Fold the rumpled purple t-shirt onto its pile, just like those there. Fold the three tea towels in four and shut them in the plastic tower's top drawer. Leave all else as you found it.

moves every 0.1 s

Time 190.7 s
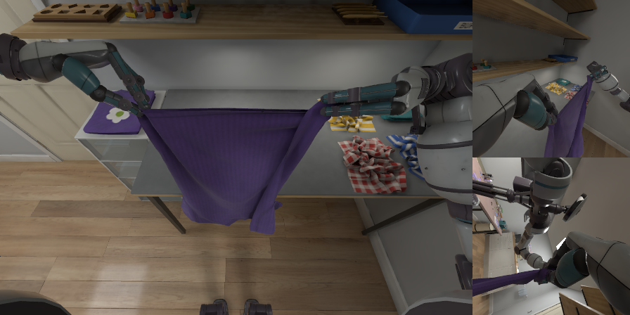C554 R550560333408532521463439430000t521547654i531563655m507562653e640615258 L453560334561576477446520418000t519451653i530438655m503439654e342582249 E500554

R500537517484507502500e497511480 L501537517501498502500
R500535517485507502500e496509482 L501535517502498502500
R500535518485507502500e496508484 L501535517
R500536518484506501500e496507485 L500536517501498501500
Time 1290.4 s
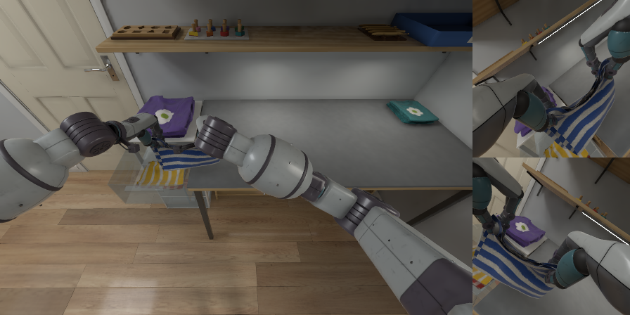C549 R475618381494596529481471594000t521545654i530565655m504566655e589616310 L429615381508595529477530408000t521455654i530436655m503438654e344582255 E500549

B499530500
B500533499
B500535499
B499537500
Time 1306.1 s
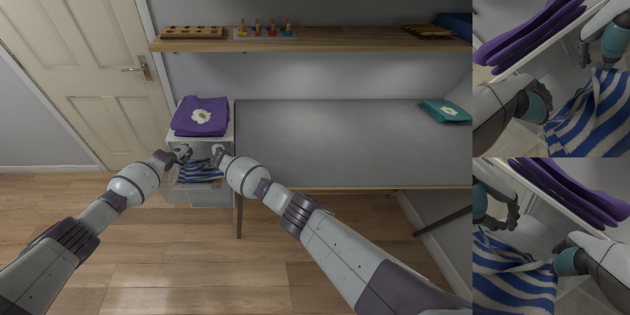C548 R475704433497597523490477597032t521577639i530629654m506630655e550622310 L429703432503597524487524404016t531415632i529385656m506372655e395621290 E500549

Rt500498502i500501500 Li500495500
Rt504502500 Li500495500
Rt511508494 Li500494499
Rt510509492 Lt496499499i500493498
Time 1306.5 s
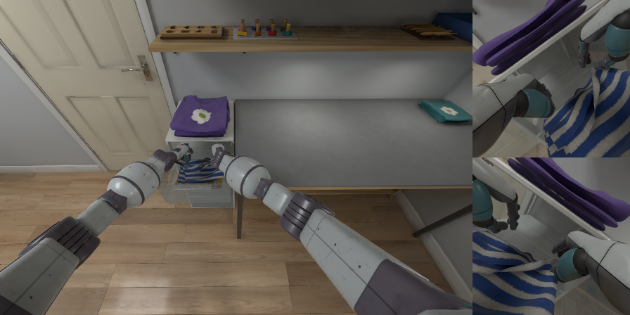C548 R475704433497597523490477597028t528581637i530630654m506630655e550622310 L429703432503597524487524404021t531415631i529378656m506370655e395621290 E500549

Rt506507493 Lt493499500i500492498
Lt492501500i500496499
L500499499t493542522i500505500m500504500
L500498498t496540522m500505500
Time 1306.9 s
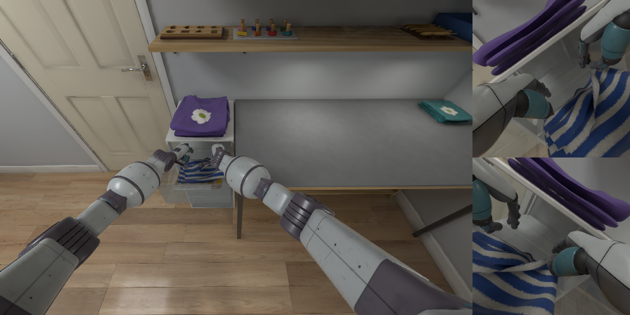C548 R475704433497597523490477597024t531586632i530630654m506630655e550622310 L429703432503597524487524404040t522435646i529377655m506372654e394621289 E500549

Rt497500499 L500498497t499531515i500505500m500505500
Rt494500500 L500498496t500506503i500505500m500505500
Rt493499501 L501498496t500497500i500506500m500505500
L501497497t500498500i500505500m500505500
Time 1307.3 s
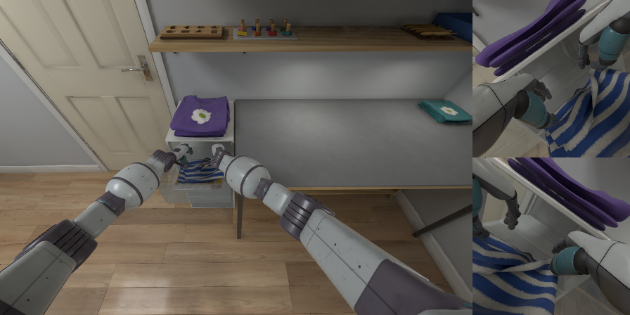C548 R475704433497597523490477597024t525585632i530630654m506630655e550622310 L430702431503597524487524404048t521449653i529384655m506378654e393622288 E500549

Rt497497502 L501497497499501500500i500505500m500505500
Rt497496503 L500497497t500499500i500505500m500505500
Rt498495504 L500497497i500505500m500505500
Rt498495504 L500498496i501505500m500505500
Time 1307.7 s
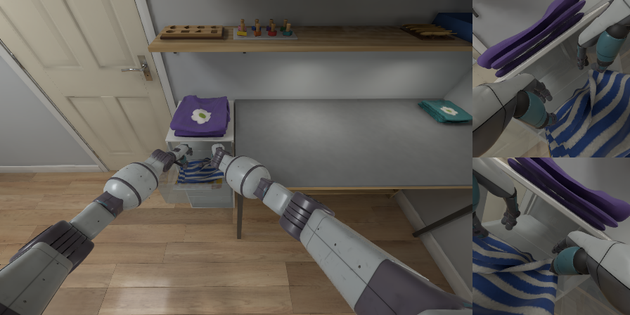C548 R475704433497597523490477597029t521580636i530630654m506630655e550622310 L430701429503597523486523404041t521449653i529390654m506385654e392621287 E500549

Rt498495504 L500497496i501505500m500505500
Rt498495504 L500497496i500505500m500505500
L501497497i500506500m500505500
Rt501499502 L501498497499501500500i500505500m500505500
